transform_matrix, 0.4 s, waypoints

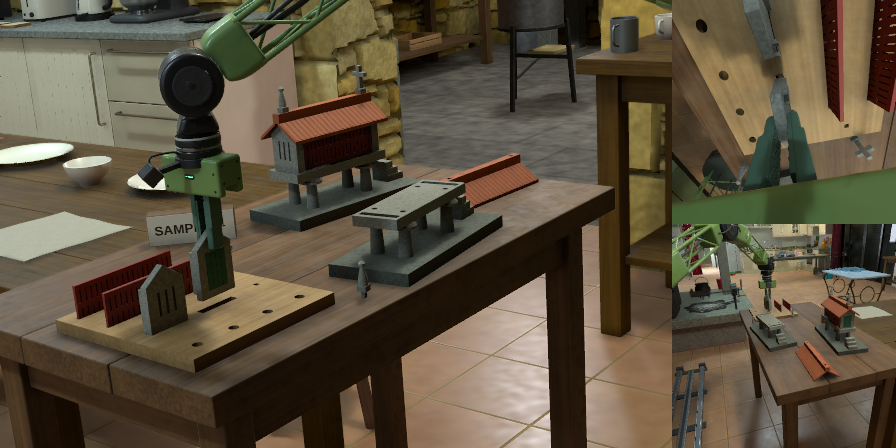R 1059 320 83, 0 0 -100, 86 -52 0, 10. Base. Camera 641 1798 548, 15 -95 -28, -99 -13 -8
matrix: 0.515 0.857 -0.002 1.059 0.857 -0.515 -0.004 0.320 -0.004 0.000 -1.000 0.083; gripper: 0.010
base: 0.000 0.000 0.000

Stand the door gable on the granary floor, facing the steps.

matrix: 0.292 0.957 0.001 1.021 0.957 -0.292 -0.003 0.278 -0.002 0.002 -1.000 0.132; gripper: 0.000
